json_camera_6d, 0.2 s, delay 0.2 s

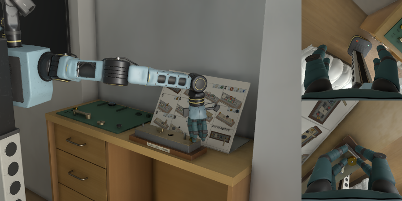R 184 143 1474, 6 96 28, 15 27 -95, 15, tips 19 -16 131, 19 15 131, -19 19 132, -19 -18 132. L -719 -182 1936, 0 96 28, 100 3 -8, 112, tips 19 66 131, 19 -66 131, -19 -66 131, -19 66 131. Base. Camera 613, 0 -96 -27
{"right": {"position": [0.184, 0.143, 1.474], "rotation": [0.987, -0.098, 0.124, 0.146, 0.268, -0.952], "gripper": 0.015, "thumb": [0.019, -0.016, 0.131], "index": [0.019, 0.015, 0.131], "middle": [-0.019, 0.019, 0.132], "ring": [-0.019, -0.018, 0.132]}, "left": {"position": [-0.719, -0.182, 1.936], "rotation": [0.080, -0.274, 0.958, 0.997, 0.026, -0.076], "gripper": 0.112, "thumb": [0.019, 0.066, 0.131], "index": [0.019, -0.066, 0.131], "middle": [-0.019, -0.066, 0.131], "ring": [-0.019, 0.066, 0.131]}, "base": [0.000, 0.000, 0.000]}

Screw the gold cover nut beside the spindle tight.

{"right": {"position": [0.184, 0.144, 1.472], "rotation": [0.998, -0.063, 0.015, 0.031, 0.270, -0.962], "gripper": 0.015, "thumb": [0.019, -0.016, 0.131], "index": [0.019, 0.015, 0.131], "middle": [-0.019, 0.009, 0.129], "ring": [-0.019, -0.011, 0.130]}, "left": {"position": [-0.719, -0.182, 1.936], "rotation": [0.080, -0.275, 0.958, 0.997, 0.024, -0.076], "gripper": 0.112, "thumb": [0.019, 0.066, 0.131], "index": [0.019, -0.066, 0.131], "middle": [-0.019, -0.066, 0.131], "ring": [-0.019, 0.066, 0.131]}, "base": [0.000, 0.000, 0.000]}
